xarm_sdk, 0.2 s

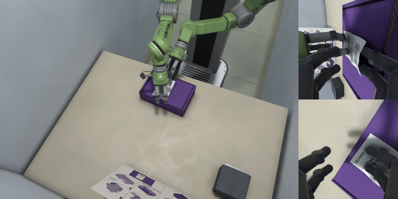R 644 1 110, 36 21 -91, -78 -46 -41, 59, tips 19 -37 147, 18 38 146, -18 38 146, -18 -38 147. L 536 -14 119, 89 0 -46, -46 0 -89, 36, tips 18 30 146, 18 -23 146, -18 -22 146, -18 29 146. Base. Camera 1100 253 1080, -38 -27 -88, -46 88 -7
right.set_servo_cartesian([644.0, 1.1, 109.5, -155.5, -0.4, -59.6])
right.set_gripper_position(399)
right.move_thumb(18.9, -37.4, 146.9)
right.move_index(18.4, 37.8, 146.2)
right.move_middle(-18.4, 38.3, 146.3)
right.move_ring(-18.4, -37.7, 146.6)
left.set_servo_cartesian([536.3, -14.5, 119.5, -117.5, -0.2, -90.1])
left.set_gripper_position(246)
left.move_thumb(18.3, 29.9, 145.7)
left.move_index(18.4, -22.6, 146.3)
left.move_middle(-18.4, -22.1, 146.3)
left.move_ring(-18.4, 28.8, 146.2)
base.move(0.0, 0.0, 0.0)

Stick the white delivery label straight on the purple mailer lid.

right.set_servo_cartesian([643.4, 0.0, 97.7, -155.2, -0.1, -59.4])
right.set_gripper_position(466)
right.move_thumb(18.9, -37.6, 146.9)
right.move_index(18.4, 47.4, 148.1)
right.move_middle(-18.4, 46.7, 147.3)
right.move_ring(-18.4, -38.1, 146.6)
left.set_servo_cartesian([530.7, -14.8, 119.9, -118.1, -0.1, -90.1])
left.set_gripper_position(216)
left.move_thumb(18.3, 26.8, 145.8)
left.move_index(18.4, -21.1, 145.7)
left.move_middle(-18.4, -19.9, 145.7)
left.move_ring(-18.4, 25.0, 146.1)
base.move(-0.2, 0.0, 0.0)
